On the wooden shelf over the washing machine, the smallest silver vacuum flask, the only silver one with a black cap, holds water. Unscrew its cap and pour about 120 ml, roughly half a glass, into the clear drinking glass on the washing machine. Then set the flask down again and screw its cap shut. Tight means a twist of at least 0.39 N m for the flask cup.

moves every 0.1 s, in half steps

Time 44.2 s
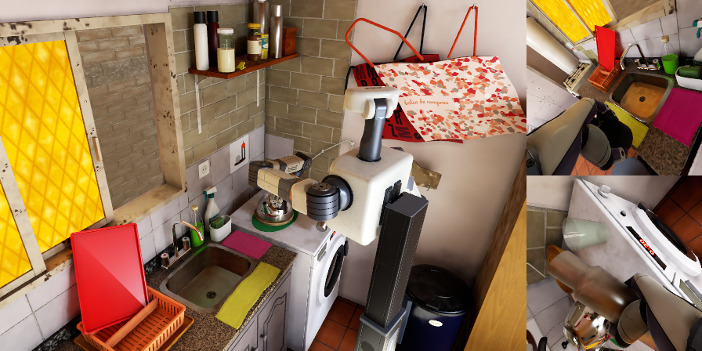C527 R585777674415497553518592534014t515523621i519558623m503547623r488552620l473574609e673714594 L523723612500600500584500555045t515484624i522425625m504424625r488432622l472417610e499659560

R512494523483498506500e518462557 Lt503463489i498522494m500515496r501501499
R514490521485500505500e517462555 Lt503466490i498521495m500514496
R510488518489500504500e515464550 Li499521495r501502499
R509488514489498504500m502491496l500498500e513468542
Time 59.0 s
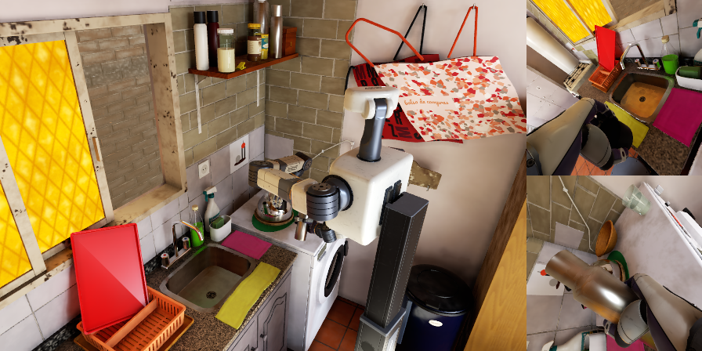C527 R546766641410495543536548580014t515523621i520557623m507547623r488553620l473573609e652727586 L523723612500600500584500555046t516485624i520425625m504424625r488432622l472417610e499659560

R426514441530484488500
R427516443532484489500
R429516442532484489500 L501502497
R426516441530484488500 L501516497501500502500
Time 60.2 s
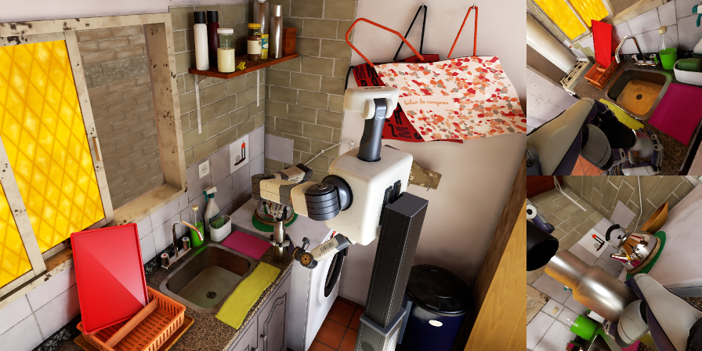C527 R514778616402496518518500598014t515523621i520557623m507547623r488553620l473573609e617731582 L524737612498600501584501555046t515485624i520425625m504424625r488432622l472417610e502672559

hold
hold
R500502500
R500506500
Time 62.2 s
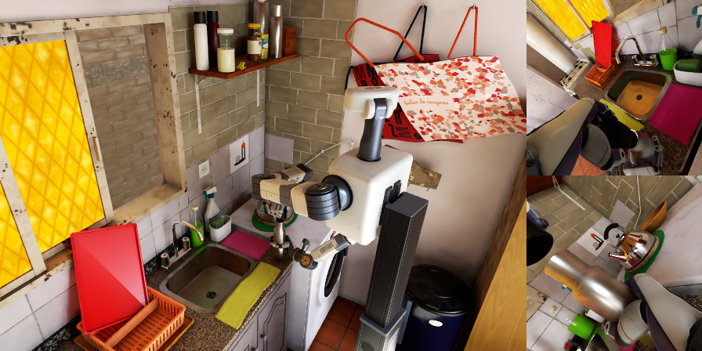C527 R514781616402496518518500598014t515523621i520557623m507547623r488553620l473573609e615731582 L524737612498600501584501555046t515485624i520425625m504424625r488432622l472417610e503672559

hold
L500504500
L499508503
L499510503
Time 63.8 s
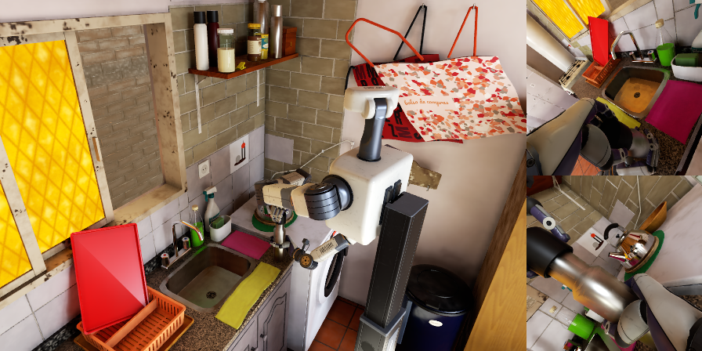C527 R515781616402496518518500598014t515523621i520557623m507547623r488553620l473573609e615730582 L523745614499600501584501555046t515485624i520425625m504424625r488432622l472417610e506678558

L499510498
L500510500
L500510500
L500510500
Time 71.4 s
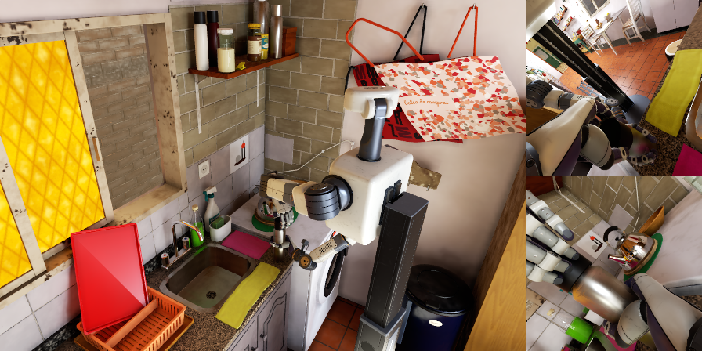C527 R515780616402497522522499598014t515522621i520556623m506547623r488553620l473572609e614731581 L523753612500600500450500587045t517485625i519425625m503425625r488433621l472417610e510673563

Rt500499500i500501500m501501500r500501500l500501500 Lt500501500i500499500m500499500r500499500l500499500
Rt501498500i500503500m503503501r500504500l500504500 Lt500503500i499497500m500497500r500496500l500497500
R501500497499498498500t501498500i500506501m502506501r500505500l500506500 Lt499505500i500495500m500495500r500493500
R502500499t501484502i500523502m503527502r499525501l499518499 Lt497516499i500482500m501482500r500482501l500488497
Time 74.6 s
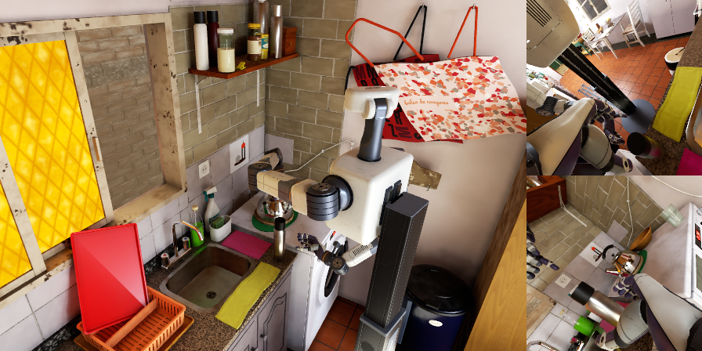C527 R547769597402497520520499598082t515499624i521595626m504595625r487596622l473593608e653728575 L523723612499600500452500588082t515502624i521405626m504404626r488404622l472403606e499661559

hold
hold
hold
hold
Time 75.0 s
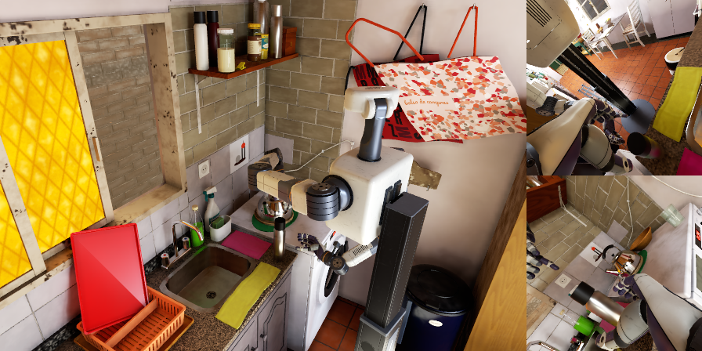C527 R547769597402497520520499598082t515499624i521595626m504595625r487596622l473593608e653728575 L523723612499600500452500588082t515502624i521405626m504404626r488404622l472403606e499661559

hold
hold
hold
hold
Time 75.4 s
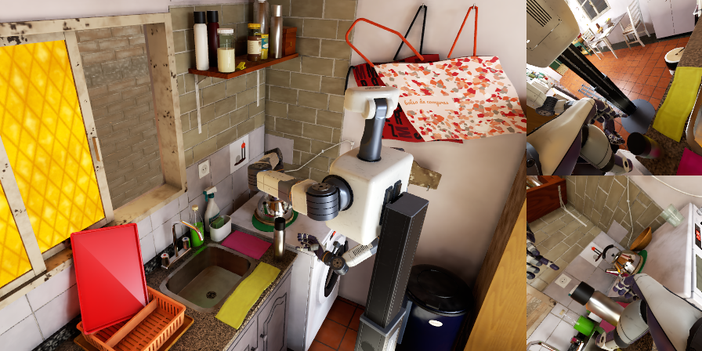C527 R547769597402497520520499598082t515499624i521595626m504595625r487596622l473593608e653728575 L523723612499600500452500588082t515502624i521405626m504404626r488404622l472403606e499661559

hold
hold
hold
hold
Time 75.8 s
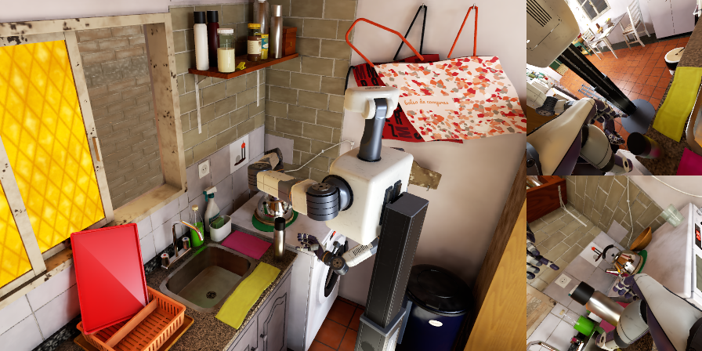C527 R547769597402497520520499598082t515499624i521595626m504595625r487596622l473593608e653728575 L523723612499600500452500588082t515502624i521405626m504404626r488404622l472403606e499661559

done
